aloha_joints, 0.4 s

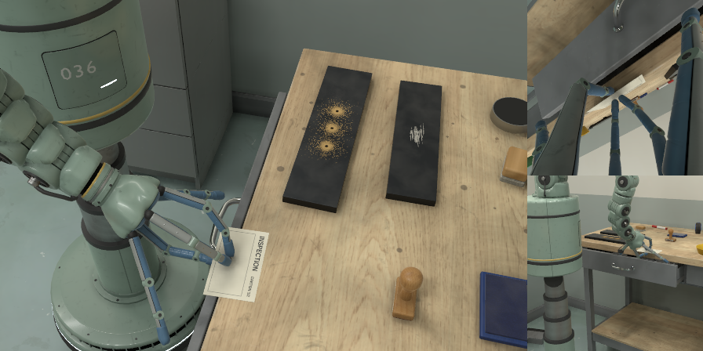R joints 28 27 4 30 -69 -20 -23, 493 51 5, 58 58 -57, 41 40 82, 14, tips 0 -13 191, 138 -45 165, 8 10 192, -8 10 192, -137 -44 167. Torso joints 325. Camera 987 -172 776, -58 35 -74, 52 86 0
[0.496, 0.475, 0.076, 0.516, -1.197, -0.342, -0.409, 0.07, 0.000, -0.013, 0.191, 0.138, -0.045, 0.165, 0.008, 0.010, 0.192, -0.008, 0.010, 0.192, -0.137, -0.044, 0.167, 0.325]

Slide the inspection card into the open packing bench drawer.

[0.496, 0.475, 0.076, 0.516, -1.198, -0.342, -0.408, 0.00, 0.000, -0.004, 0.191, 0.138, -0.045, 0.165, 0.002, 0.003, 0.192, -0.002, 0.003, 0.192, -0.139, -0.045, 0.166, 0.325]
